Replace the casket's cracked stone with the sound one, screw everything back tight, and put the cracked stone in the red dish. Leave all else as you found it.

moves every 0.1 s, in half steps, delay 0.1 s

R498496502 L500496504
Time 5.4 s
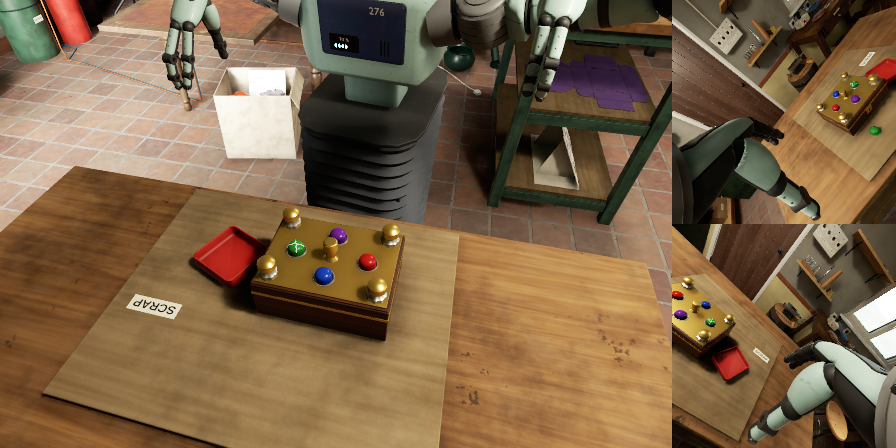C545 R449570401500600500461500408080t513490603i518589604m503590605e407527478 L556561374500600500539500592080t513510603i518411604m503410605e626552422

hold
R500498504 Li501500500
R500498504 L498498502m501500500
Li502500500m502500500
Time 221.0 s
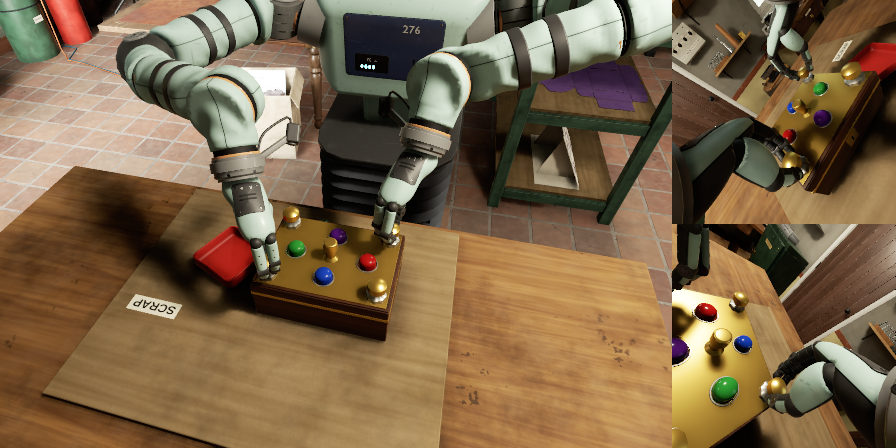C545 R471610343500600500514500401017t511523604i520553605m505553606e420577422 L514610357501600500559500581017t514476604i520446606m505446605e597542381

R498500504500604500500 L500500502500604500500
R500500504500604500500 L500500500500602500500
R500500504500604500500 L500500500502602502500
R500500504500604502500 L500500502502604502500
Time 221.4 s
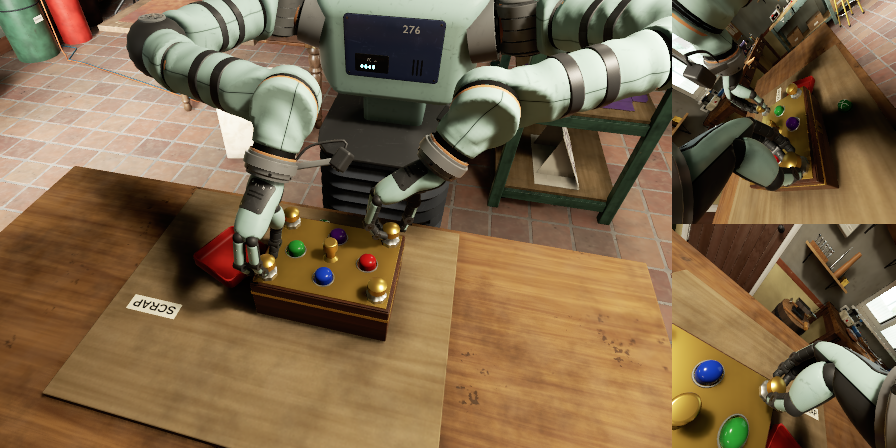C545 R471610343501600500440501420017t512523604i520553606m505553605e429568416 L514610357501600499599499516017t513475605i521446605m505446605e607552380

R500500504500604502500 L498500502500604502500
R501500506500598502500 L498500502500598502500
R501500506500590502500e604466478 L498498504502590500500
R500498504500564502500e587468489 L498498504502564500500
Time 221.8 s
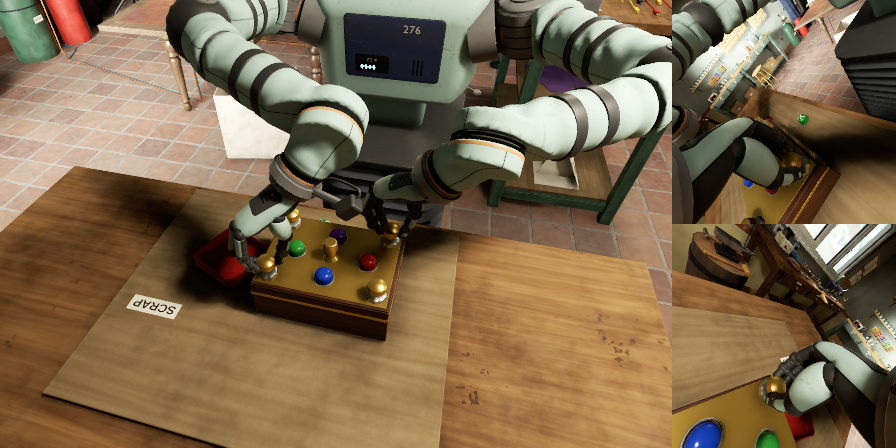C545 R471610343500600500402500482017t513523604i520554606m505553605e448559409 L514610357499600500583500445017t513475605i521446605m505445605e599565375

R500498504498528500500 L498498504500530500500
hold
hold
R502498504500496500500t501511497i499494498m500494498 L500498504500496500500t501489497i498508498m500504499
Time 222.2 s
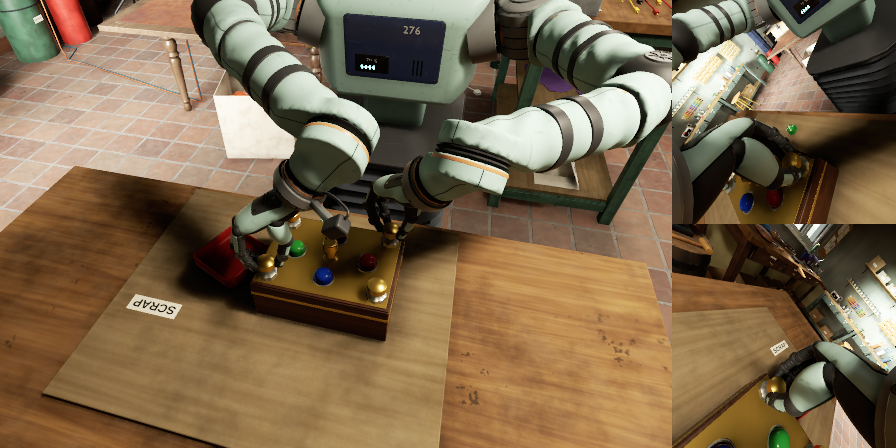C545 R471610343500600500400500503017t513523604i520554606m505553605e458554407 L514610357499600500570500429017t513476605i521446605m505446605e592567374

R502496504500492500500t500503499i500498499m500498499 L500498504500490500500t500497500i499502500m500501500
R503496506500482500500t500499500i500501500m500501500 L500498504500482500500t500501500i500499500m500499500
R503498506500468500500t500499500i500501500m500501500 L500498504500468500500t500501500i500499500m500498500
R500498504502438500500t500498500i500501500m500502500 L502498504500438500500t501501500i500498500m500498500
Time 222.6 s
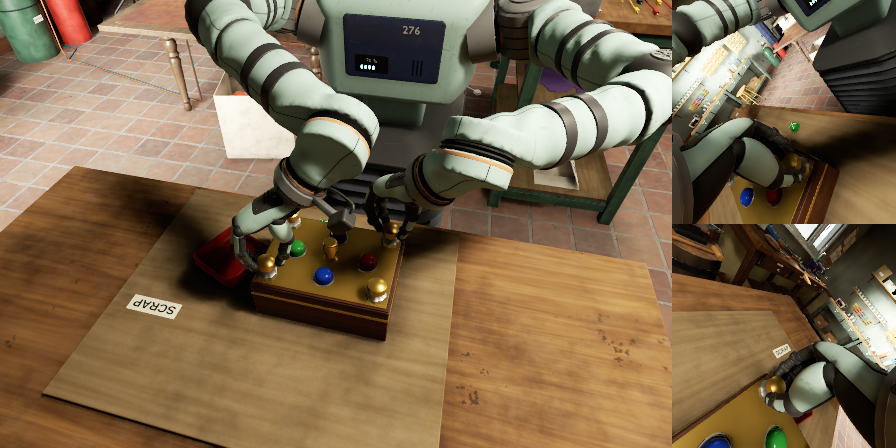C545 R471610343499600500400499492020t513523604i520556606m505555606e456553408 L514610357500600500577500436020t512478605i521445605m505445605e594567374

R500498502502410500500t500497500i500502500m500502500 L500498504500412500500t501502500i500497500m500497500
R500496504500400498500t500496500i499503500m500503500 L500496502500400500500t501503500i500495500m500496500
R500496504500398498500t500498500m500503499 L500496502500396500500
R498498504500398500500 L498496504500398502500t500503500i500498500m500498500
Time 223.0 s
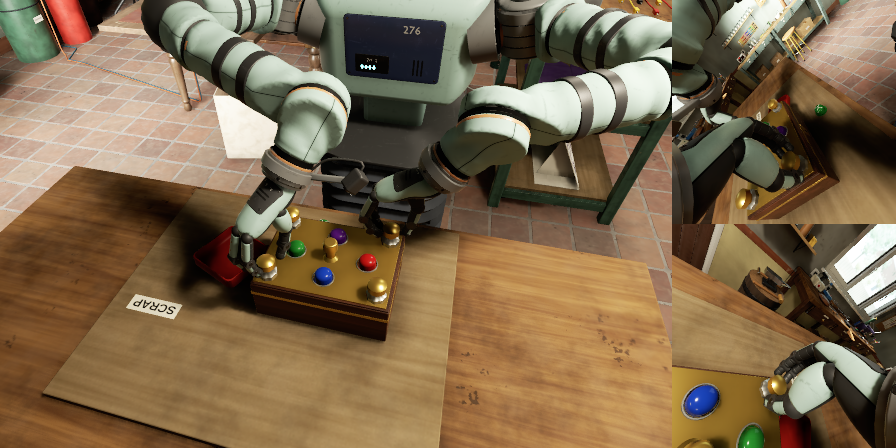C545 R472610344500600501426500432026t513520604i520559606m505558606e439556412 L515610357501600500600499498026t513480605i521441605m505441605e605561377

R498498502500398500500 L498496504500398502500m500501500
R498498502500398498500 L498496502500398500500t500500499m500501500
R498500502500398498500 L498496500500396500500i499500500
R496500500500398500500 L498496500500396500500
